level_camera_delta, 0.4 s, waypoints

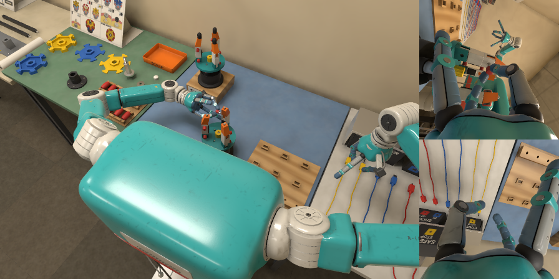R 435 707 394, -1 100 1, -48 -1 88, 24, tips 0 -18 123, 96 0 108, 0 19 124, -96 0 108. L 7 759 655, 84 -3 -53, 48 -41 78, 8, tips 0 11 123, 81 0 120, 0 -10 123, -79 0 121. Base. Camera 932, -2 82 57, 100 2 0

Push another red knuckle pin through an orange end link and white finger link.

R500501500499501501501t500500500i500500500m500500500r500500500 L510500492500500500492t500491495i500500500m500513493r499500500 B500500500
